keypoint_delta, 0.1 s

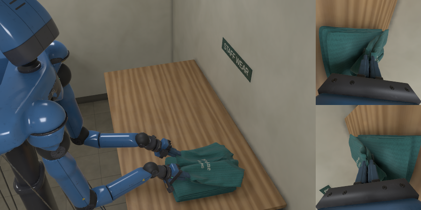R 99 1261 1035, 76 58 29, -57 81 -14, 8. L 62 1260 1185, 81 58 8, 57 -81 14, 8. Base. Camera 1389, -2 61 79, 100 3 0

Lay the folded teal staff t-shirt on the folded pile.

R492509493498504497503497498 L489509502498504502503497503 B500500500
